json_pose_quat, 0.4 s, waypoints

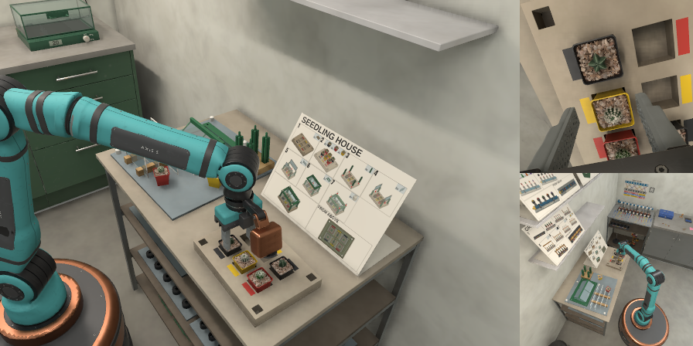R 455 -537 104, 0 0 -100, 98 -20 0, 59. Base. Camera -61 -1062 865, 60 54 -60, 69 -72 4
{"arm": {"position": [0.455, -0.537, 0.104], "rotation": [0.001, 0.774, 0.633, -0.003], "gripper": 0.059}, "base": [0.000, 0.000, 0.000]}

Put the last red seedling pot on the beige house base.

{"arm": {"position": [0.479, -0.378, 0.121], "rotation": [-0.002, 0.805, 0.594, 0.001]}}
